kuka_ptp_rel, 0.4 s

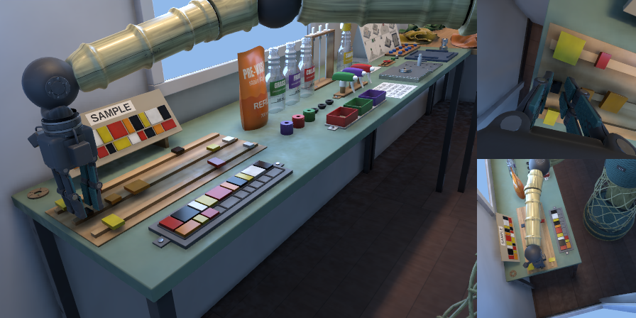R joints 95 15 71 58 104 78 -103, 963 -45 38, 0 0 -100, -59 -81 0, 24. Torso joints 578. Camera 607 585 414, 8 -90 -43, -100 -5 -7

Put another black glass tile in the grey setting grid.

PTP_REL {A1 -0.34, A2 -0.12, A3 -0.10, A4 -0.15, A5 -0.12, A6 -0.31, A7 -0.01}
